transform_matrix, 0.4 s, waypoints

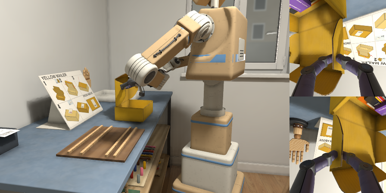R 501 -35 184, 61 67 -42, -74 68 0, 0, tips 0 -7 145, 0 7 146. L 431 203 188, 88 -24 -41, 26 97 0, 0, tips 0 3 145, 0 -11 147. Base. Camera -267 1194 362, 49 -85 -18, -87 -50 -1
right matrix: -0.285 -0.736 0.614 0.501 -0.314 0.677 0.665 -0.035 -0.905 -0.003 -0.424 0.184; gripper: 0.000; thumb: 0.000 -0.007 0.145; index: 0.000 0.007 0.146
left matrix: -0.396 0.262 0.880 0.431 0.110 0.965 -0.238 0.203 -0.912 0.003 -0.411 0.188; gripper: 0.000; thumb: 0.000 0.003 0.145; index: 0.000 -0.011 0.147
base: 0.000 0.000 0.000

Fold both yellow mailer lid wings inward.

right matrix: -0.260 -0.652 0.712 0.461 -0.225 0.758 0.612 -0.026 -0.939 -0.001 -0.344 0.160; thumb: 0.000 0.005 0.139; index: 0.000 -0.012 0.135
left matrix: -0.339 0.125 0.933 0.401 0.041 0.992 -0.118 0.179 -0.940 -0.002 -0.341 0.160; thumb: 0.000 -0.008 0.139; index: 0.000 0.010 0.136
base: 0.000 0.000 -0.001
